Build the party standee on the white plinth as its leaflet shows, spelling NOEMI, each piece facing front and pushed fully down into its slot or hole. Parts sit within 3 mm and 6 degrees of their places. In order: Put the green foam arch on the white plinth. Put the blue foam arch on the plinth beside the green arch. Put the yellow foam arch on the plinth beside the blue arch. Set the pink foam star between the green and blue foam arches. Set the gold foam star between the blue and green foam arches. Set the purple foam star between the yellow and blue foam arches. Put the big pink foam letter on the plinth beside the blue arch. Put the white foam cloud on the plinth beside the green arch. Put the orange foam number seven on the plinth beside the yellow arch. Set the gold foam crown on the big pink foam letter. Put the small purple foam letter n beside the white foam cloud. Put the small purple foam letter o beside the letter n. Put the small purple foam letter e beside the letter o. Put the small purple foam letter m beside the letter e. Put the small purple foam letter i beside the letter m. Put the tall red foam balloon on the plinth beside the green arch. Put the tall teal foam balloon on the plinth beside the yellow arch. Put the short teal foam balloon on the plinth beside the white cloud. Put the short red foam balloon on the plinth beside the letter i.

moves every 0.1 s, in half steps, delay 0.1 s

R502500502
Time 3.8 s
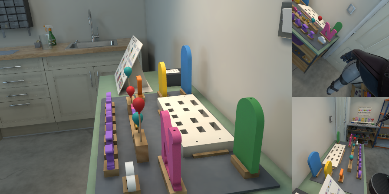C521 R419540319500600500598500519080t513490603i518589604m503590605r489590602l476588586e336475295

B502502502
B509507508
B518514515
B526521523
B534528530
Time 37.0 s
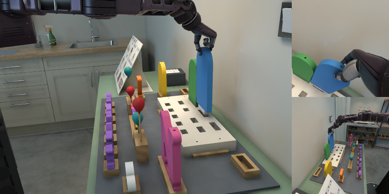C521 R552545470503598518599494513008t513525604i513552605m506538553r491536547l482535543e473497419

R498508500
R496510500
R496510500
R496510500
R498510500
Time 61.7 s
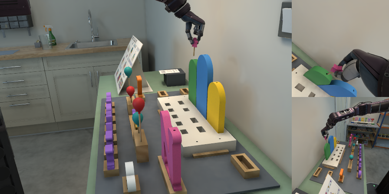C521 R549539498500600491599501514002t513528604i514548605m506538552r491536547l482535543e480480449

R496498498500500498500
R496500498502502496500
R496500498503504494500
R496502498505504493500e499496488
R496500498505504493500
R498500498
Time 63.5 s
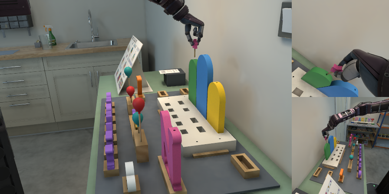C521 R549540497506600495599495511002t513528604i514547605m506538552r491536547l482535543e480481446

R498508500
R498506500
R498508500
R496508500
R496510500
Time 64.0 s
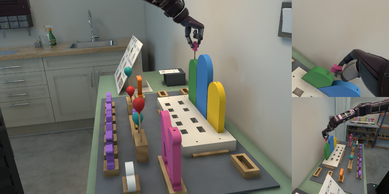C521 R549543497506600495599495511002t513528604i514547605m506538552r491536547l482535543e480482447

R496508502
R496510500
R496510500
R496510500
R496508502
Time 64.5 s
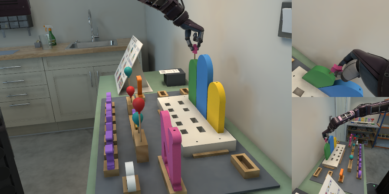C521 R549546497506600495599495511002t513528604i514547605m506538552r491536547l482535543e480483448

R496508502
R498508500
R498510500
hold
R496504500
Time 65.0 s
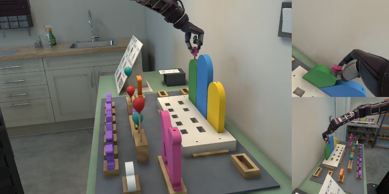C521 R549548497506600495599495511002t513528604i514547605m506538552r491536547l482535543e480485449

hold
hold
hold
hold
R498498500t501505498i500495498
R498494500t499500500i500499500
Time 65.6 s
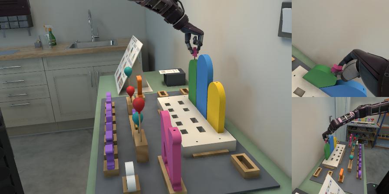C521 R549549498506600495599495511002t513528604i514547605m506538552r491536547l482535543e480485449

Rt500498500i500502500
Rt500496500i500504500
Rt501491500i500511500m500500502r500500501l500500501
Rt500492500i499511500m500497504r500499504l500499503
Rt500496500i499507500m500499505r500499503
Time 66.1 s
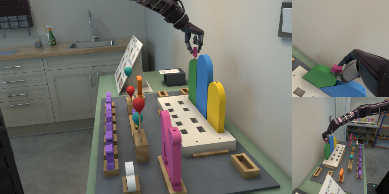C521 R549548498506600495599495511007t513525604i514551605m506538552r491536547l482535543e480485449

R496498500m500500505r500499505l501498504
R496490500m500500505r500499504l500500503
R496476500m500500505r500499504
R494454499r500500502l500500501
R492436497l501500501
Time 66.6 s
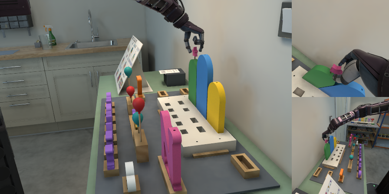C521 R549546497506600495599495511016t513519604i513560605m506536561r491534554l481534548e480484448

R483440490r500500501
R470464483498500500500
R457504472496500500500l500499501e494492456
R448544465494500501500e489504455
R441570458492498501500e485516453
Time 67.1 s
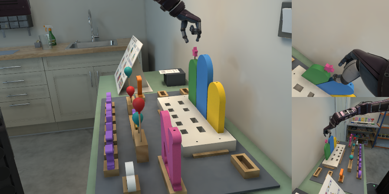C521 R545537495506600494599495511016t513519604i513560605m506536562r491534555l482534549e480479440

R437582450490498501500
R436578442488498501500
R433576434488500501500
R433572430486500501500
R433568428486500501500
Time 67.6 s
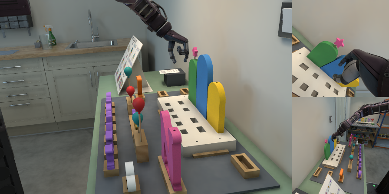C521 R530555481506599486599496513016t513519604i513560605m506536562r491534556l482533550e476484429

R430564427484498502500
R428560425484498502500
R424556425486498501500e476508458
R422552427488500501500e476508462
R418548428488500501500e476504462
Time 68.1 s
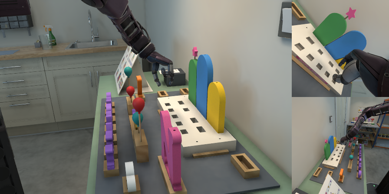C521 R514571463505596474599498514016t513519604i513560605m506536562r491534556l482533550e470488419

R414546426490500501500e474506462
R417544430492500501500
R421548434494500501500
R439548450
R461546468
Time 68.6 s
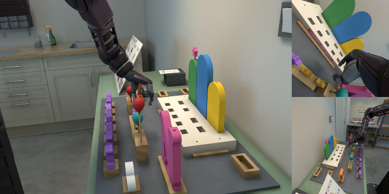C521 R495582445505594467599500514016t513519604i513560605m506536562r491534556l482533550e464490410

R483536488
R494526499
R498514502
hold
hold
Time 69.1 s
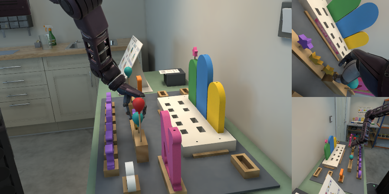C521 R489590441505594466599500514016t513519604i513560605m506536562r491534556l482533550e462495411

hold
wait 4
R500500504
hold
hold
R500498502
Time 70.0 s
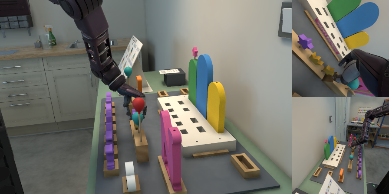C521 R490590441505594466599500514016t513519604i513560605m506536562r491534556l482533550e462495411

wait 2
R496506502t500504501i500495500
R496514504
R496528504i500495500
R496534504t499505500i500495500
R496532502t499505500i500495500
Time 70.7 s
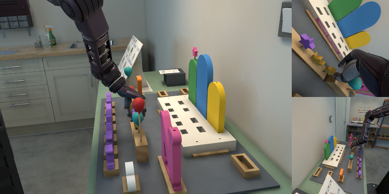C521 R490593441505594466599500514011t513522605i513555605m506536562r491534556l482533550e462497412

R498524502t499506500i500494500
Rt500506500i501494500
Rt500506500i501494500
Rt501505498i501496498
Rt501509496i501491496m500500498r500500498l501500499
